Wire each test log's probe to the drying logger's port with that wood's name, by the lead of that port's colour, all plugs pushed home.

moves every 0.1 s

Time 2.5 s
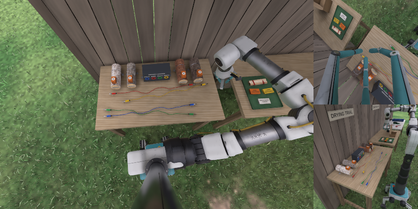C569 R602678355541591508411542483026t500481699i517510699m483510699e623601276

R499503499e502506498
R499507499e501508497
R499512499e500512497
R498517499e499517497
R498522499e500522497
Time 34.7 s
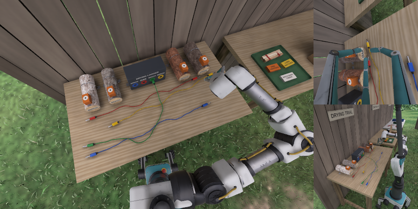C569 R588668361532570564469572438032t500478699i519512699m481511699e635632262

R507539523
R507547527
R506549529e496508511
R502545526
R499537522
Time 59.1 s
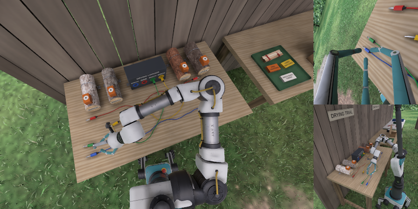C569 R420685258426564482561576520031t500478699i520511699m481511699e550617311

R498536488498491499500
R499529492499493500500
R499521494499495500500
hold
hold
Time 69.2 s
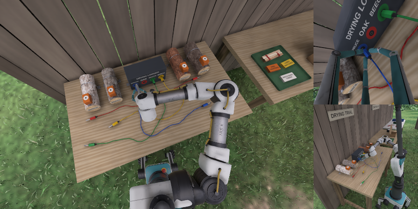C569 R464695353468557576520582447023t500484698i516509699m483509699e571627311

R501504496506500503500t500496501
R501507494510501505500
R501508493512501507500m500501501
R500506494510501506500
R500503496
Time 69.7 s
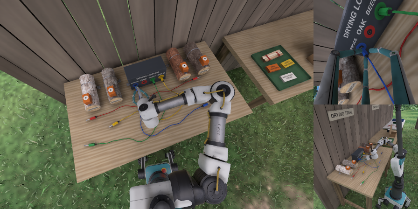C569 R464698352465543583513590458026t500481699i517509699m483510700e570632313

hold
hold
Rt500504501i497498501m505497500
hold
Rt500505500i496498500m505497500
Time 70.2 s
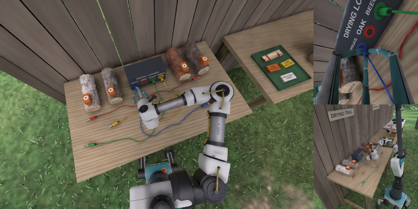C569 R464698352465542584512590459019t500483700i514508700m487508700e570633313

Rt500500499i495497500m505497500
Ri495497500m505497500
Ri495498500m501499500
Rt500501500i498499499m503498499
Rt500518494i479488490m523487489
Rt500531487i464479479m539478478
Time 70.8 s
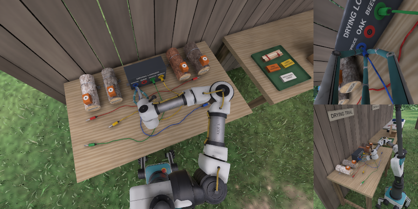C569 R464698352465542584512590459012t500484699i510505699m490505700e570633313

Rt500532486i461478477m540477476
R499498500t500530487
R498496503t500533485i456475472m544474471
R497495506t500531486i457476473m543474472e500496499
R496495509t500527489i461477477m539476476
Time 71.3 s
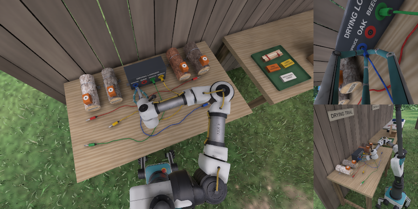C569 R464697353465543583512590459009t500488697i509506699m492506699e570633313

R495496511t500530487i456474472m544472471
R494496513t500534485i452471467m549469466
R494495515t500538481i448468461m553467460
R494495515t500537482
R495495513
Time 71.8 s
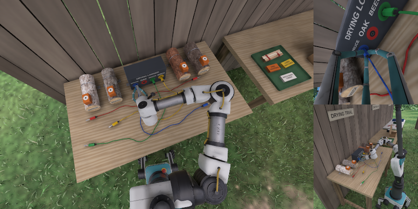C569 R463697356465544583513590458009t500490696i509507699m492508699e569632313

Rt500537482i449468463m552467462
hold
R496496510
hold
hold
R498497505t500531486i453470469m546468468
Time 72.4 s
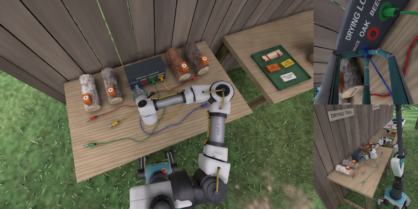C569 R462697357465544583513590458009t500491695i509508699m493509699e569632313

R499498502t500527489i457472473m543471472
R500498499t500525490i460474476m540472475
R501498497t500519493i470481484m530479483
Rt500507498i489494496m511493496
Rt500501499i500501500m500501500
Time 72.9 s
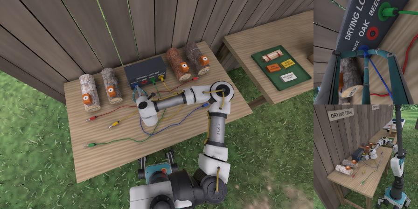C569 R463697355465543583512590459011t500489696i510508700m491509700e570633313

R500498498t500500499i501501500m500501500
Rt500499499i501501500m499501500e500498499
Rt500498499i501501499
Rt500498500i502501499m499501499
Rt500499500m499501499
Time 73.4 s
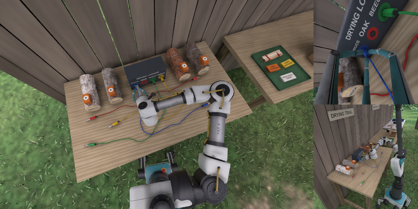C569 R463697356465542584512590459017t500487695i512510699m489511700e569632313

R500498499t500499500i503501500m497501499
R500495496t500494503i506502501m493502500
R501491493m493501500
R502484486500499500500t500494503i504501500m495500500
R501478480500497499500i502500500
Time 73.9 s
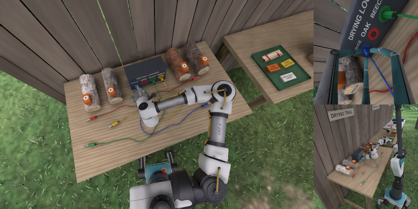C569 R464693353465543583512590459030t500480699i519512700m481512700e570631312

R496474470499492498500t500498501m499499500e510481493
R489473462499487496500e510477492
R480474455498481495500e512475491
R473476451497476494500t500499500e512477490
R467480451497473493500e508477490
